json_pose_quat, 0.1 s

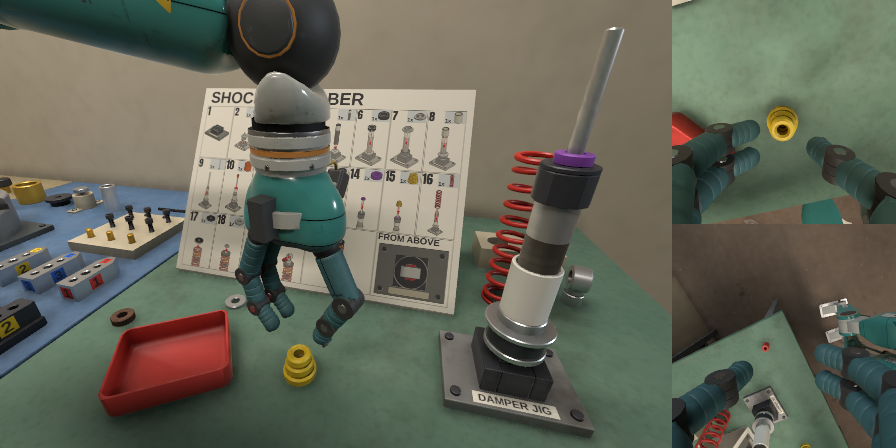R 323 -301 307, -1 0 -100, -97 26 0, 46, tips 0 -32 145, 12 31 146, -12 31 147. L 394 151 70, -1 0 -100, -17 -98 0, 35, tips 0 26 145, 12 -26 146, -12 -26 146. Base. Head 22 25. Camera 193 34 276, 84 34 -42, 37 -93 0
{"right": {"position": [0.323, -0.301, 0.307], "rotation": [0.003, 0.610, -0.792, -0.001], "gripper": 0.046, "thumb": [0.000, -0.032, 0.145], "index": [0.012, 0.031, 0.146], "middle": [-0.012, 0.031, 0.147]}, "left": {"position": [0.394, 0.151, 0.070], "rotation": [0.001, 0.996, -0.088, -0.006], "gripper": 0.035, "thumb": [0.000, 0.026, 0.145], "index": [0.012, -0.026, 0.146], "middle": [-0.012, -0.026, 0.146]}, "base": [0.000, 0.000, 0.000], "head": [0.380, 0.431]}

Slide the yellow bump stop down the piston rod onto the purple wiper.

{"right": {"gripper": 0.047, "thumb": [0.000, -0.033, 0.145], "middle": [-0.012, 0.032, 0.147]}, "left": {"position": [0.393, 0.151, 0.047], "rotation": [0.005, 0.996, -0.088, -0.004], "gripper": 0.032, "thumb": [0.000, 0.025, 0.145], "index": [0.012, -0.025, 0.146], "middle": [-0.012, -0.024, 0.147]}}
